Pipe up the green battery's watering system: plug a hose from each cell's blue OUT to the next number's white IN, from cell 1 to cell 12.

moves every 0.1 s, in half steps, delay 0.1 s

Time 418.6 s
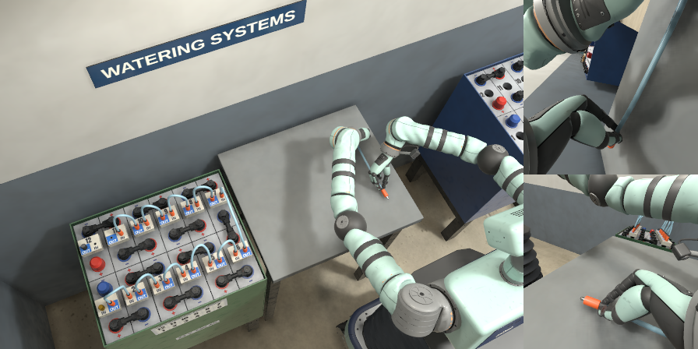C564 R605881427523584451408503461000t513530605i514546606m505538553e681836428 L587879473486589543408504462000t510469605i513453606m506462553e569837374

R499458486508500499500t503532484i506468481 L495460486494500497500t506468484i507532482
R496448480514498499500t503527488i505472485m500500499 L490446481489498493500t506469484m500500499
R491432469522494498500t504531485i507468482 L481432470485494489500t505475489i505526487
R488420459528492497500t505534481i508464477 L468422457481488486500t505473488i505528486e455464488
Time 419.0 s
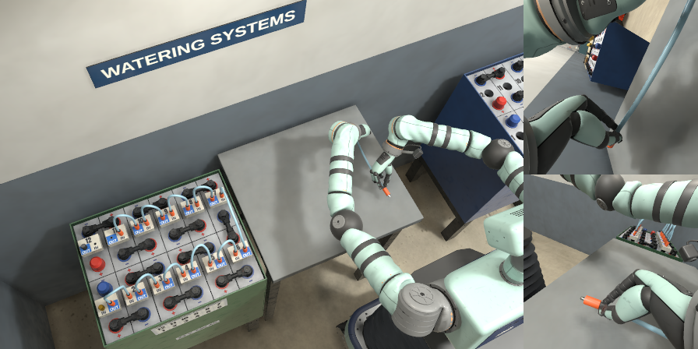C564 R604872424524588459408507460000t513531605i514547606m505538553e683832430 L585869469489592537408505460000t510469605i514453606m506462553e565835374

R483420453532490495500t505538477i509460473 L461422450478486484500t506469484i507532482
R481426454532490495500t507541473i511458468 L459428446476486484500t507464480i508536477
R479432454532492495500t508543469i512455463 L458434442476484482500t508460476i509539473
R479438454534492495500 L458438442478484482500t509457472i510542468
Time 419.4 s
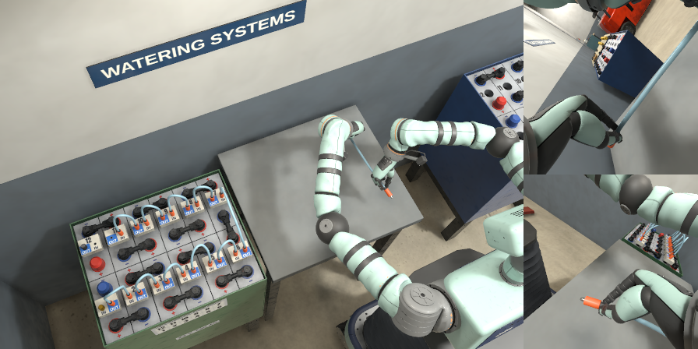C564 R600854414530594486412522457000t513532604i513547606m506538552e679814433 L575852457499598519415509448000t510469605i514454606m506463552e552826367

R477440454534492497500t508543469 L456442442478484482500t510455467i511544463
R475442454534494497500t507541472i511456466 L456446440478482482500
R474446456534494499500t505536478i509460473m500500499 L456448438480482480500
R474450456532494501500t504530484i507465480m500501498 L454452436480482480500
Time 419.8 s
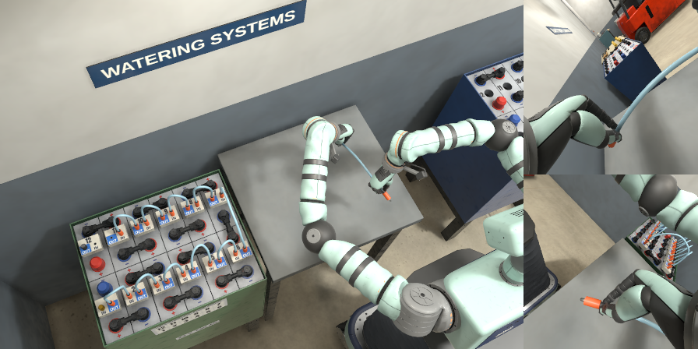C564 R594842405532594513415535460000t513533604i513548607m506538552e669799428 L566840443511599505425512435000t510468604i514453606m506462552e542821359

R472452459532496501500t503523490i506472487m500500499 L452456438480480480500t510456468
R470458465532496503500i505472487 L452460442482478480500
R473466474520490504500m500499501 L455468452489480487500t509458471i510544466
R481476486510488501500 L461480466495484494500t509458470i511544465
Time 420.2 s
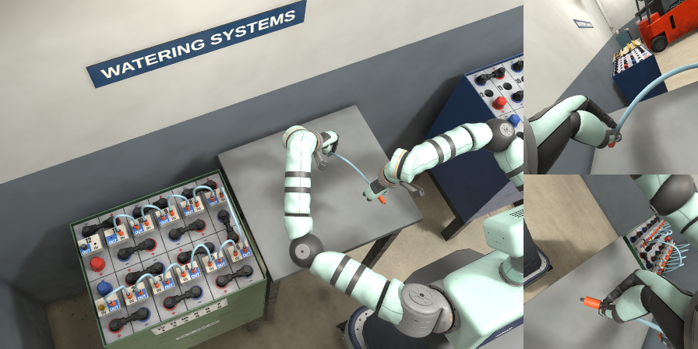C564 R588833398530589533416541465000t513531605i513547606m506538551e662789422 L556833431524597496436513424000t510468604i514452606m506462552e535818350

R491488495504492502500 L478490484498490498500t508462476i509541472
Lt506468483i507535480m500499499
Lt505475488i505528486
Lt505475489i505527487
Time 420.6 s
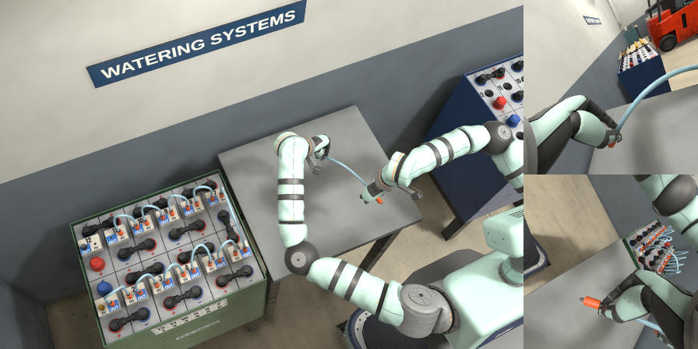C564 R586832397528589537417542462000t513531605i514547606m506538552e659788419 L552831429526597496441512420000t510469605i514453606m506462552e532817345

L504496496i505527487
Lm500500501
Rm500500501 B500502500
B501506501
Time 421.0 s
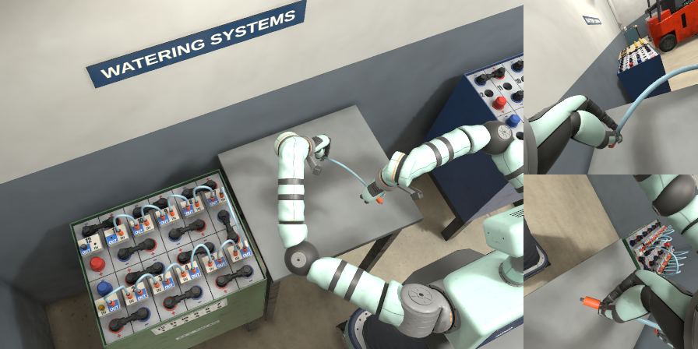C564 R586832397528589537417542462000t513531605i514547606m506538552e659788419 L552831428526597496441512420000t510469605i514453606m506462552e532817345

B501512502
B502519503
R495498494500500498500 B503527503
R495496494 B504533504
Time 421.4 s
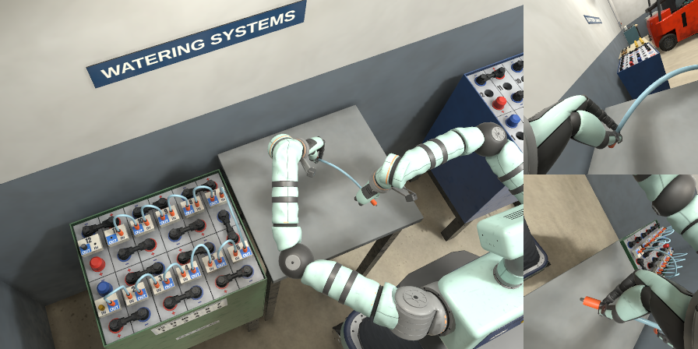C564 R580831395527589537418541462000t513531605i514547606m506538553e654788417 L546831426525597496441512420000t510470605i514453606m506462552e527817342

B504538506
B504544507
B505549507
B505554508
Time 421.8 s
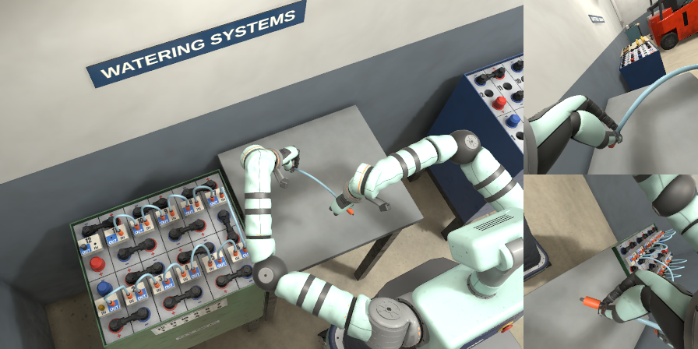C564 R561831387527589537419542460000t513531605i514547606m506538553e636787411 L526831417526597497443512419000t510470605i514453606m506462552e511817335

B506558509
B506561509
B506565509
B507568510
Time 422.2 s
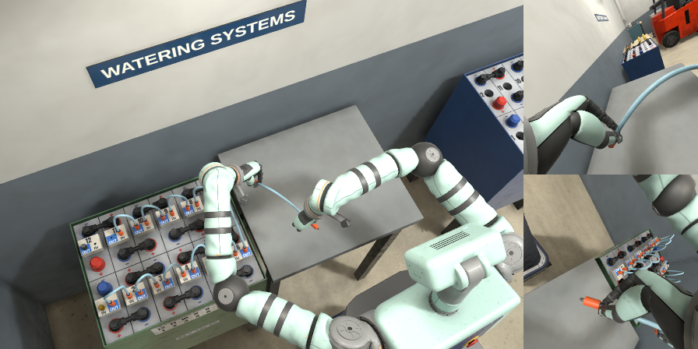C564 R534831375526589538420542458000t513531605i514547606m506538553e610787402 L499831404526597497445512417000t510470605i514453606m506462552e487817322

B507569511
B507570511
B507571510
B507571510
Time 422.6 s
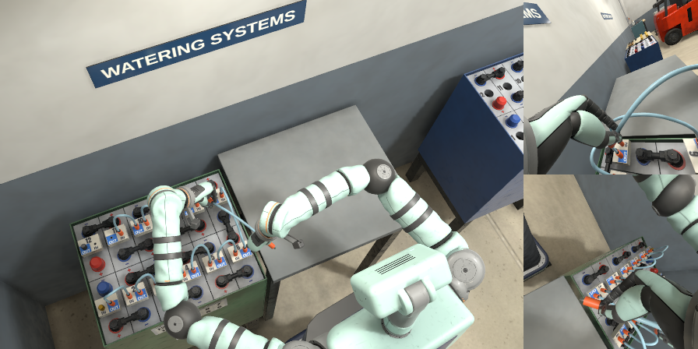C564 R503831360525589539421542455000t513531605i514547606m506538553e578787389 L467831388526597498448512416000t510470605i514453606m506462552e458817306

B507570510
R504498500 B506569510
B506567510
B506564510
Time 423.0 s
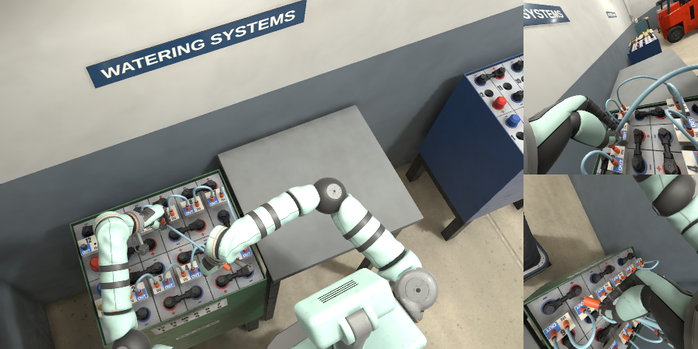C564 R469832342524588540423542453000t513531605i514547606m506538553e540788373 L432832369526597499451512414000t510470605i514453606m506462552e422817284

B506561509
B506557508
B506553508
B505548507
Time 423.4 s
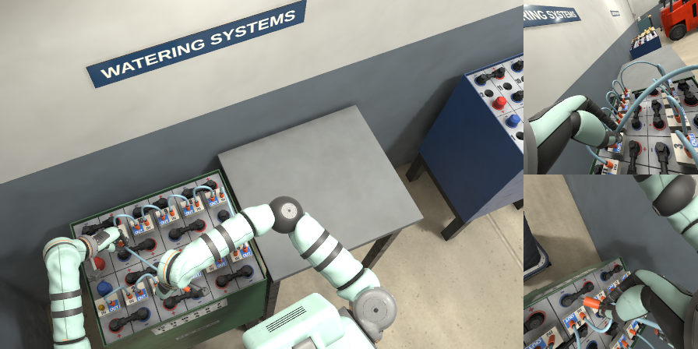C564 R447832330523588541424542451000t513531605i514547606m506538553e520788363 L409831356526597500453513413000t510470605i514453606m506462552e404817272

B504543506
B504538506
B503532505
B502525504
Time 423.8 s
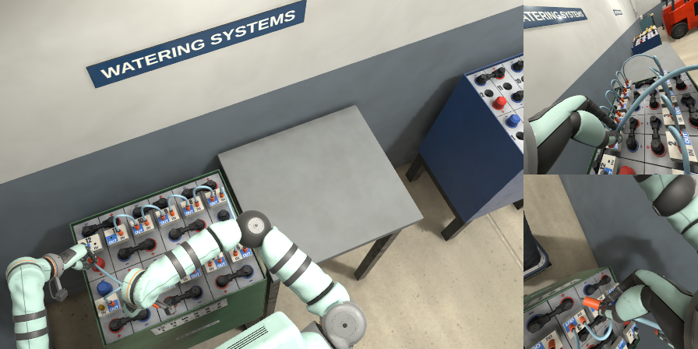C564 R428832319522588541425542449000t513531605i514547606m506538553e497787352 L389831344526597500455513412000t510470605i514453606m506462552e384817258

B502518503
B502512501
hold
hold
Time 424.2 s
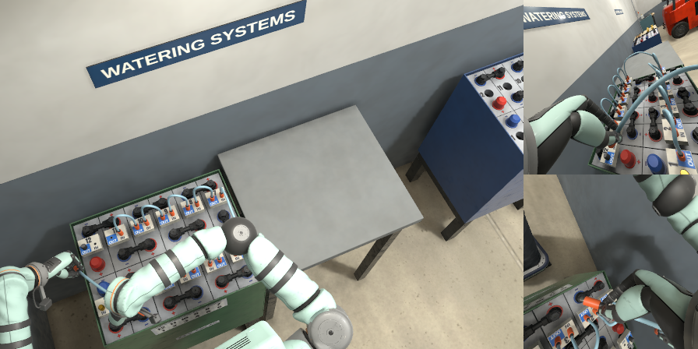C564 R423832316522588541425542449000t513531605i514547606m506538553e492788350 L384831340526597500455513412000t510470605i514453606m506462552e379817255

hold
hold
hold
hold
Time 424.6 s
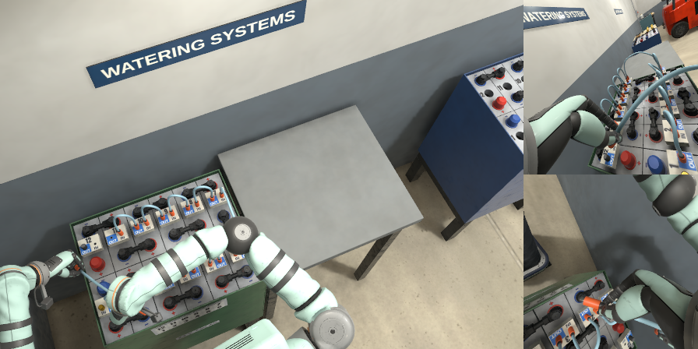C564 R424831316522589541425542449000t513531605i514547606m506538553e492788349 L385831341526597500455512412000t510470605i514453606m506462552e379817255

hold
hold
hold
hold
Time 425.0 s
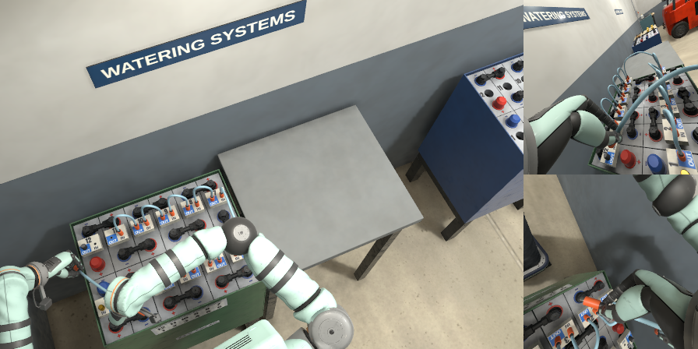C564 R423832316522589541425542449000t513531605i514547606m506538553e492788349 L384831341526597500455512411000t510470605i514453606m506462552e379817255

R485496511506498503500 L480496502498494496500
R464496526513494505500 L456496506495486490500
R453498537519492508500t503527488i506470485 L447498511494480484500t506471487i506529485
R452500547521490514500t504531484i507466481 L443500514492474481500t506467483i507533481
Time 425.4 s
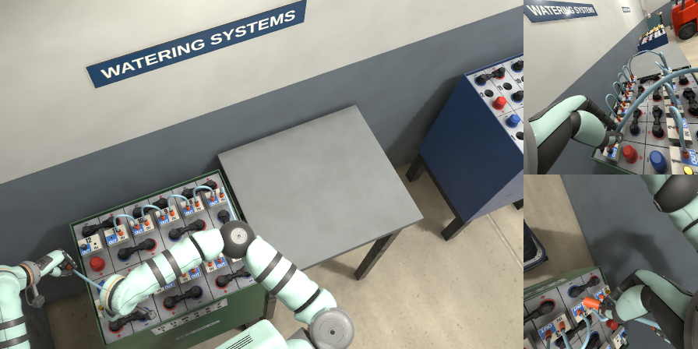C564 R418831320518586547426544449000t513531605i514547606m506538553e490788347 L378831342531595500462512408000t510470605i514454606m506462552e379816257

R461500550522490516500t505535480i508463476 L451500513492472479500t507463480i508536477
R471500551522492516500t506539476i510460472 L463498514494472478500t508460476i509539473
R477500548522492518500t507542472i511457467 L473498513496472480500t509457471i510542468
R479502548520492520500t508545467i512455462 L479502510496472480500t510454467i511545463
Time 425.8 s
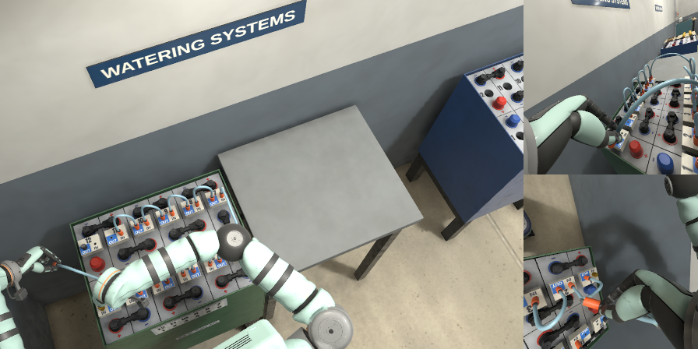C564 R408832332506579561424543451000t513531605i513547606m506538553e488791346 L368832345547588503483512402000t510469605i514454606m506462552e381814262

R481504548518494520500t507543471i511456466 L485504511496472478500
R481506548516496521500t505537477i509460473m500501499 L491506513498470478500t509456470i510543466
R480506546514496521500t504530484i507465480m500501498 L499506512500470478500t508459475i509541471
R480508546514496521500t503524489i506471486 L505506512500472478500t507463478i508538475
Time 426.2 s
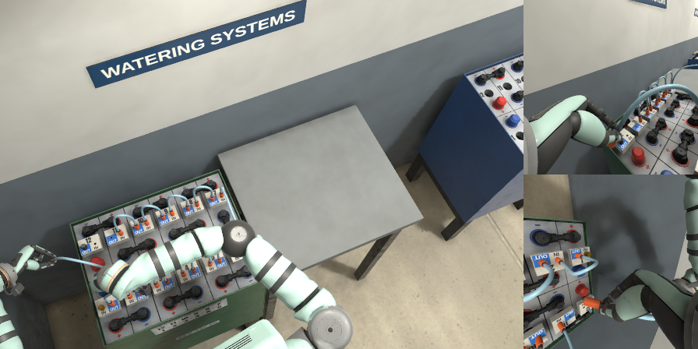C564 R402833343492570571420537454000t513532605i513548607m506538552e491795350 L365833348559580513507510401000t510468605i514453606m506462552e381816262

R480508544512496523500 L509510515500472478500t506469485i506532482m500500499
R482510544508496523500m500499501 L516512517502472480500t505474489i505527487
R482512544506498524500 L520512518502472480500t506470485i506531483
R482514542504498524500 L522514520504472478500t506465482i507535479m500500501
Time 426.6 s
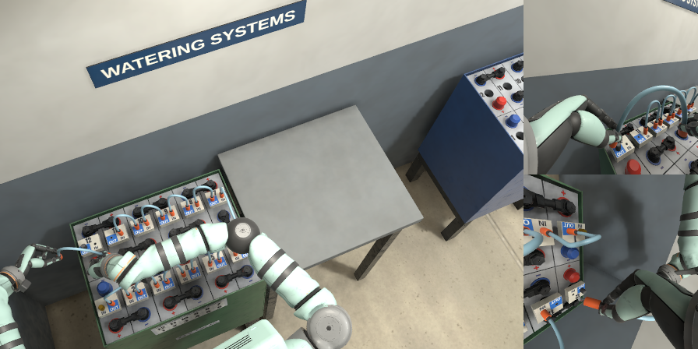C564 R396836355477561576415526454000t513532605i513547607m506538552e494803355 L367836353568567528532507406000t510469605i514453606m506462552e380823256

R482516538502498522500 L524518524504472480500t508462478i509539475
R484520538500498522500 L525522526504472480500t509458474i510542470
R488524537500500522500 L527526528506472479500t510455469i511544465
R492530539498500522500 L527532532508472481500t510454467i512545463
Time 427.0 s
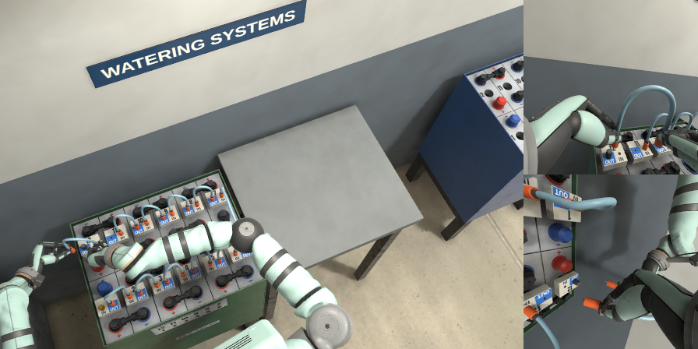C564 R392840362468557576413513453000t513532605i513547607m506538552e496809357 L371841359570556543550503414000t510469605i513453606m506462553e380828252

R496544543496500520500 L526544536506476483500i512546462e511528507
R502556542495500515500 L524554538505480485500
R507560535497500508500 L519558534503488492500
R508556523 L512556525i512546462
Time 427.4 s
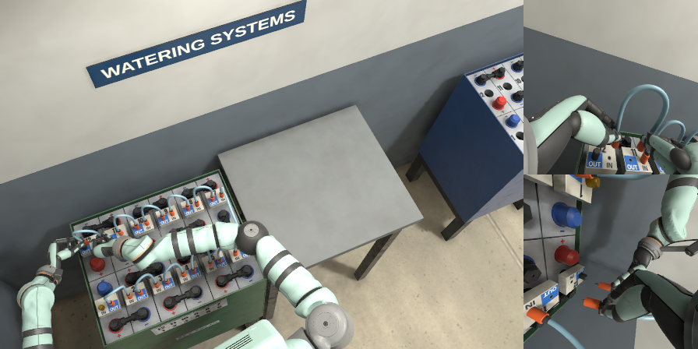C564 R390853372461554574412500453000t513532605i513547607m506538552e500822359 L376853368568545557565500424000t510468605i513453607m506461553e383836254

R507544513 L507546513m500501500
R505530506 L505530506
R504516502 L504516502t509457470i511545465
R504508500 L504508500t508462477i509540473m500500499
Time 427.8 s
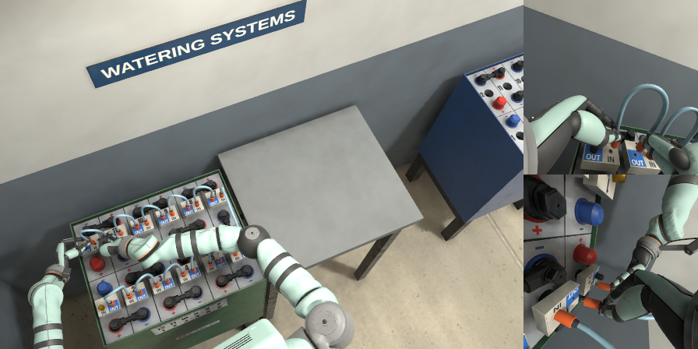C564 R391861374461554574412500453000t513532605i513547607m506538552e501826359 L376861371568545558565500424000t510468605i513452607m506462553e386840257

Lt506468483i507535480m500499498
Lt505475489i505528487
hold
Lm500500501
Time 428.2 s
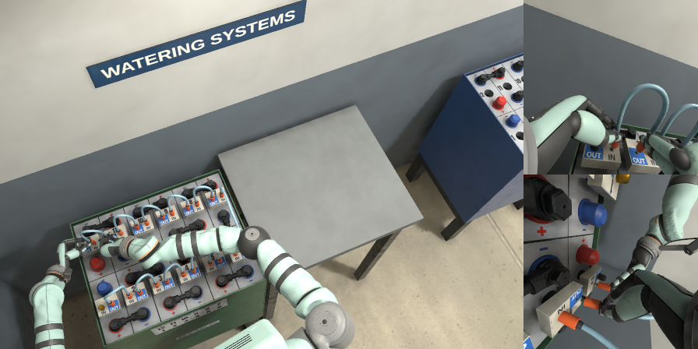C564 R391862374461554574412500453000t513532605i513547607m506538552e501827358 L376862371568545558565500424000t511469605i514453607m506461551e386841258

hold
Lm500501501
L506496499
hold
L506496499
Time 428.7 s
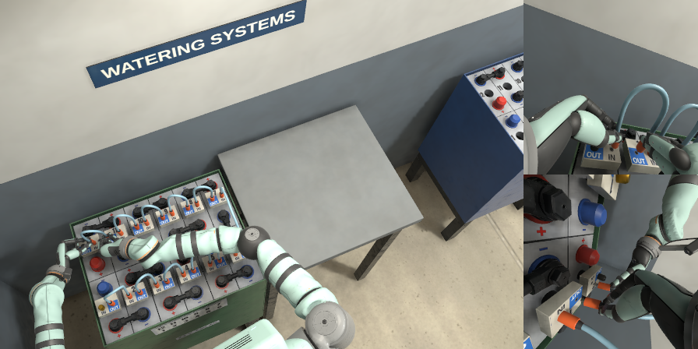C564 R391862374461554574412500453000t513532605i513547607m506538552e501827358 L377862371568545558565500424000t511469605i514453606m506462552e386841258

hold
hold
R504498500 L500496500
R504500502 L498498500
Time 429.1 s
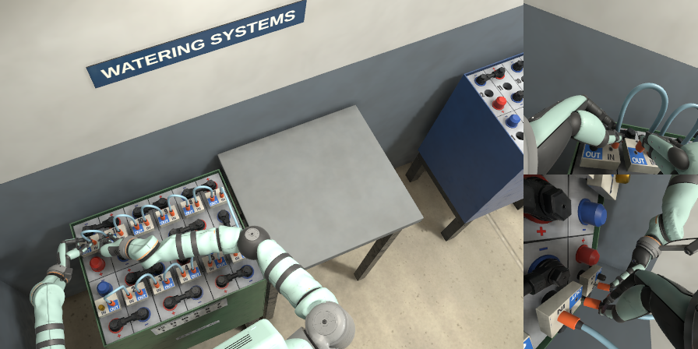C564 R391862374461554574412500453000t513532605i513547607m506538552e501827358 L377862371568545558565500424000t511469605i514453606m506462552e386841258

R502502502 L500502500
R502504500 L502504500
R504508498 L502506500
R504508498 L502506500
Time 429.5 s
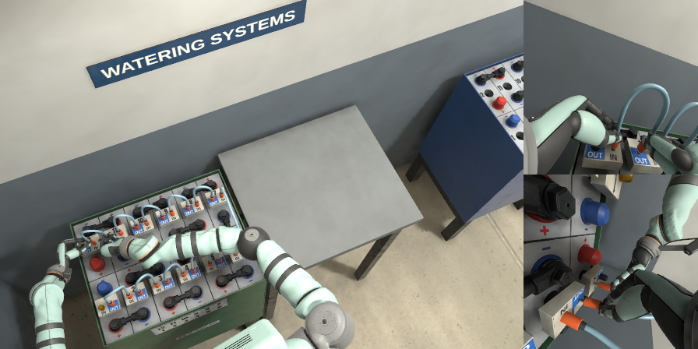C564 R391863375461554574412500453000t513532605i513547607m506538552e501827358 L376863371568545558565500424000t511469605i514453606m506462552e387842259

R502504500 L504504500
R502502502 Lt505471487i506530485
R503502506t504529486i507467483 L506502503t506467483i507534481
R503502510t505533482i508464478 L509502507t507462479i508537477
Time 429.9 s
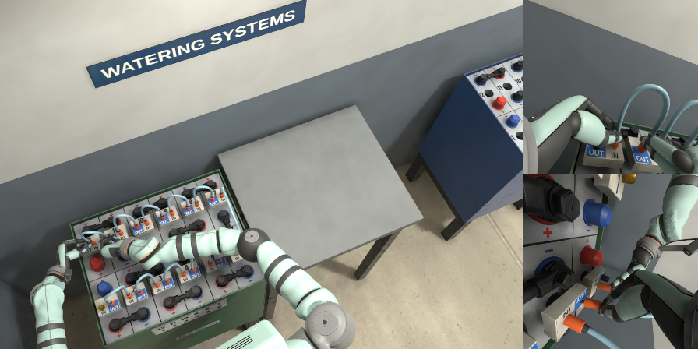C564 R391864375461554574412500453000t513532605i513547607m506538552e501828357 L376864371568545558565500424000t511469605i514454606m506462552e388843259

R505502512t505537478i509460474 L509502507t507459475i509540472
R505506512t506540474i510458469 L509506507t509456470i511543467
R503508510t507543470i511455465 L507508505t510453466i512545462
R503508506t508545467i512454462 L504508504
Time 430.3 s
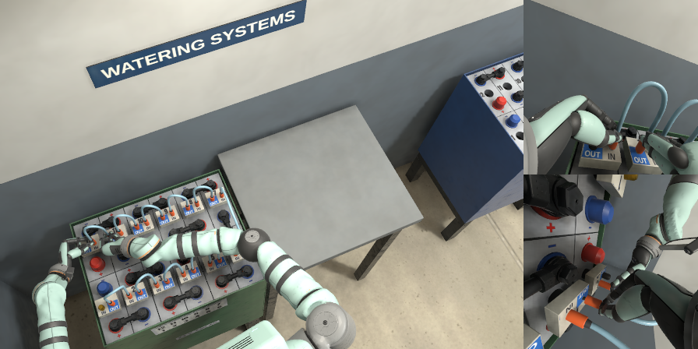C564 R391864376460554574412500453000t512532605i513547606m506538552e501828358 L377865372568545558565500424000t511469605i514454606m506462552e388843260

hold
Rt508544468
Li512547462
hold
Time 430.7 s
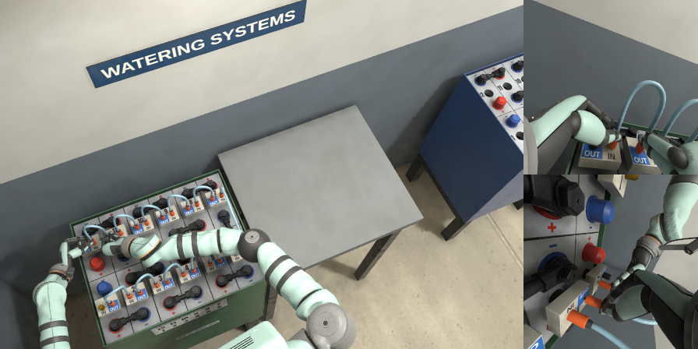C564 R391865376460554574412500453000t512533604i513549607m506538552e501828357 L377865372568545558565500424000t511468605i514452607m506462552e389843261

R503506506 L504506502
R503510506 L506510499
R503512506 L506514499
R503514508i512452461 L506516499
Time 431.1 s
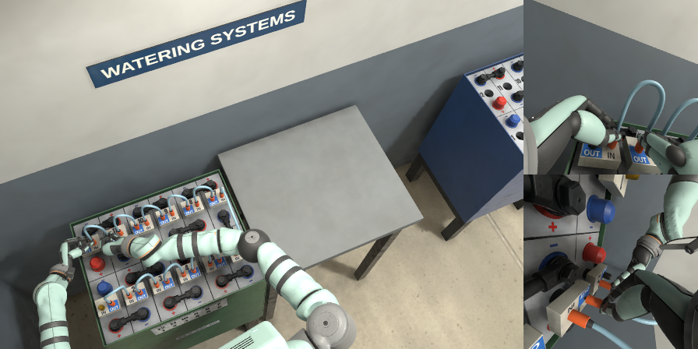C564 R391865377460554574412499453000t512534604i513549607m506538552e501828357 L377865372568545558565500424000t511468605i514452607m506462552e389843261

R501518508 L506518501
R501516508 L506516501i511547462
hold
L502516504t509455467
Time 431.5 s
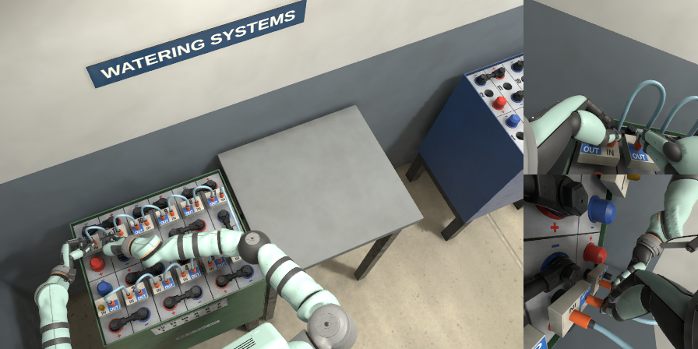C564 R391865377460553574412499453000t512534604i513550607m506538552e500829357 L378865372568545558565501424000t511468605i514452607m506462552e389844261

hold
R501516508
R503518510 L500518504
R503522512 L498520502i511547462
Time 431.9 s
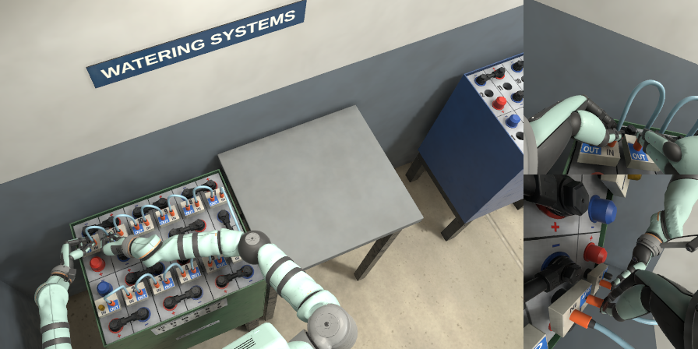C564 R391866377460553574412499453000t512535604i513550607m506538552e500829357 L378866372568545558565501424000t511468605i514452607m506462552e389844261

Ri513451462 L498520502
hold
L502514502
hold
R501514506 Li511547462
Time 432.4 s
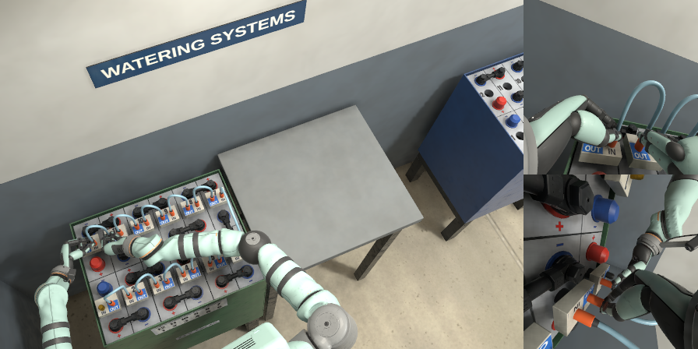C564 R392867377460553574412499453000t512534604i513550607m506538552e501830357 L377866372568545558565501424000t511467605i514452607m506462552e390844261

R503508506 L502508500
R504504504i513451462 L504504500
R504500502 L504500498
R506496501 L506496495
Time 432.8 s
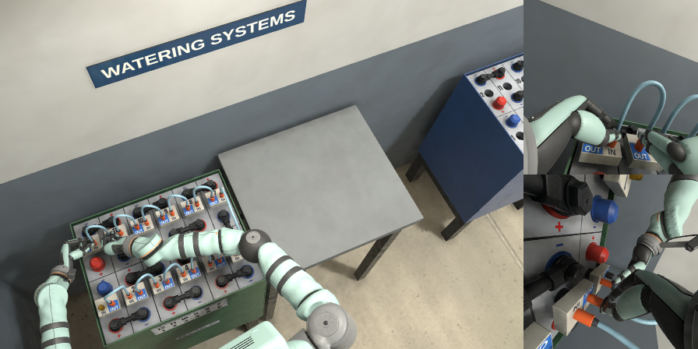C564 R392866377460554574412499453000t512535604i513550607m506538552e501829358 L377866372568545558565500424000t511467605i514452607m506462552e389844260

R506494499 L506494495i511547462
R506494499 L506494495
R506494499i513451462 L508494495
hold
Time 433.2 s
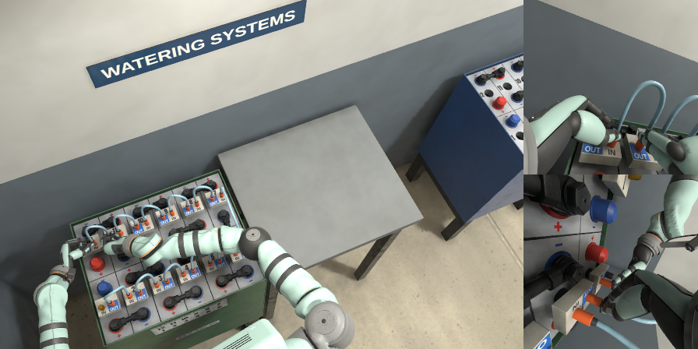C564 R392866377460554574412500453000t512535604i513550607m506538552e502829358 L377866372568545558565500424000t511467605i514452607m506462552e388844259

L506494495
Li512547462
L506494497
Ri513451462
Li512547462
hold
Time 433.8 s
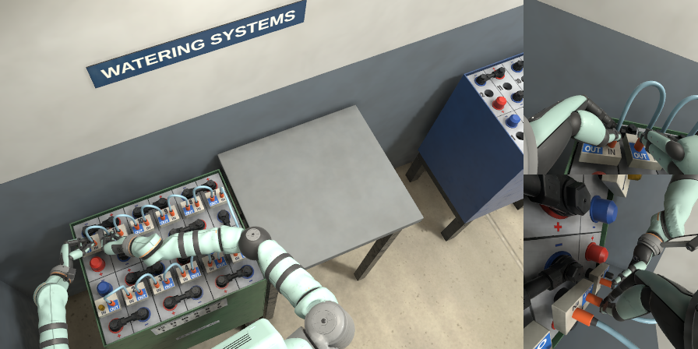C564 R392866377461554574412500453000t512535604i513550607m506538552e502829359 L378866372568545558565500424000t511467605i513452607m506462552e388843258

Rt508541469i512452464 Lt509455468i511546465
R504494498t506535477i510457471m500500502 Lt508462476i510541472m500500502
R502494496t502516492i504477489m500500504 Lt504482492i504522490m500500504
R503488492t501497500i501497498m500498507 L501490494t502502499i500501498m500502507
R509480485t500493500i499502498m500500505 L495482486t502506500i499496499m500500505
R514460479t499493500i499503498m500500505 L488460477t503506499i500496498m500499504
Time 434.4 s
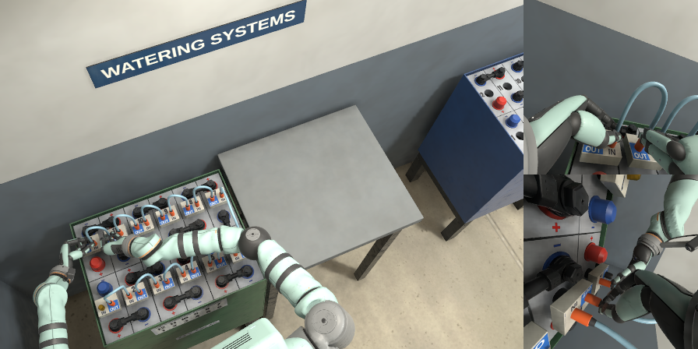C564 R392865377461554574412500453000t514532604i514549606m506536558e502829358 L377866371568545558565500424000t511469604i513451606m506464557e388843258

R522440474t499494500i499504499m500500504 L483440468t502505500i500496499m500499503
R521422484t499498500i499502500 L487422471t500502500i500498500
R516406498 L494406478
R515396505i500500501 L504398483m500501501
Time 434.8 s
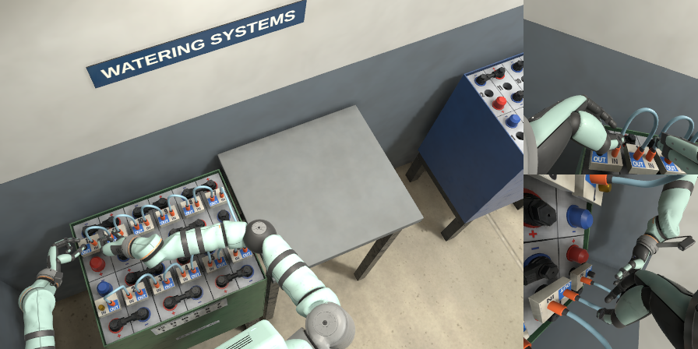C564 R395850373461554574412500453005t513526604i513552605m506536562e505824362 L374851365568545558565500424006t513474604i513447605m506463561e383838253

R514394503 L513394485i500501500
R518394494 L516394480
R519396488e507436505 L520396476
R520410482e506442503 L522408476
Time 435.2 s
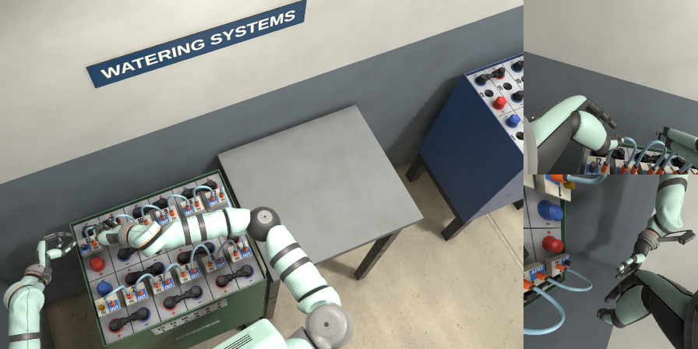C564 R398828373461554574412500453005t512527604i513552605m506536562e507810365 L376829361568546558565500424005t513474604i513448605m506463562e378825248

R520428478 L522426478e492458485
R518448482 L518446482e495466488
R517464484 L515464487
R511480489 L511480491
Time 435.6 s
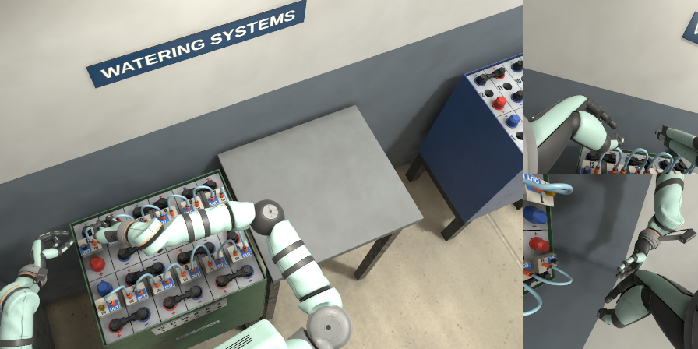C564 R402814368461554574412500453005t512527604i513552605m506536562e509799366 L379815357568546558565500424005t513474604i513448605m506463562e376815243

R507488491 L507488493
hold
R504496498
hold
hold
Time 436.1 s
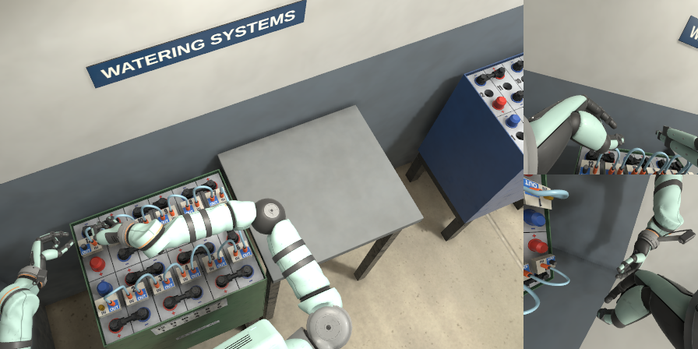C564 R403812367461554574412500453005t512527604i513552605m506536562e509798366 L380813356568545558565500424005t513474604i513448605m506463562e375813242

hold
hold
hold
R504498500
hold
hold
L506496499
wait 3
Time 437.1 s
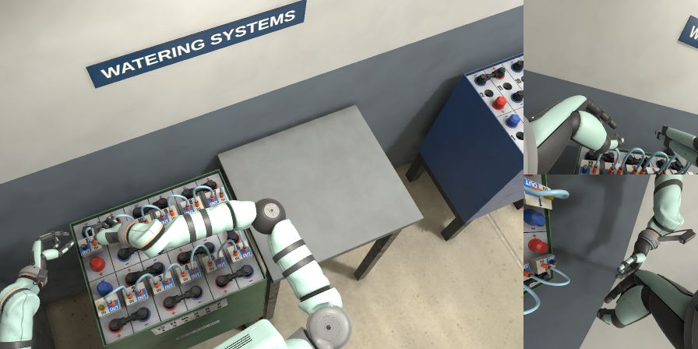C564 R403812367461554574412500453005t512527604i513552605m506536562e509798366 L380813356568545558565500424005t513474604i513448605m506463562e376813242

hold
hold
hold
hold
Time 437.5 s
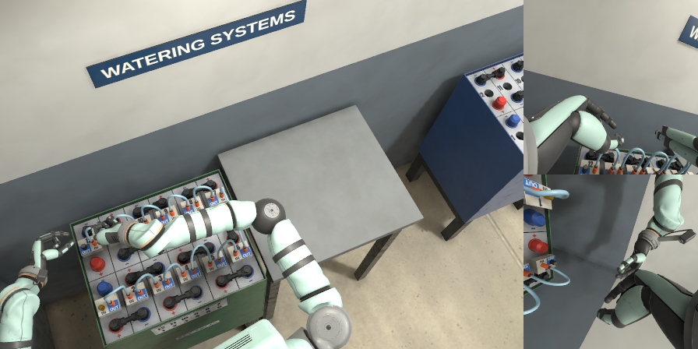C564 R403812367461554574412500453005t512527604i513552605m506536562e509798366 L380813356568545558565500424005t513474604i513448605m506463562e376813242

hold
hold
hold
hold
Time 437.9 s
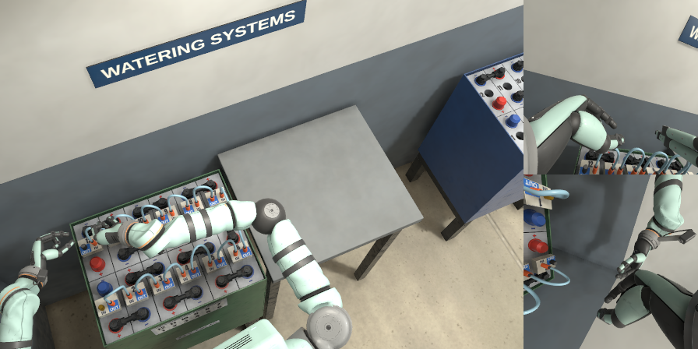C564 R403812367461554574412500453005t512527604i513552605m506536562e509798366 L380813356568545558565500424005t513474604i513448605m506463562e376813242

done
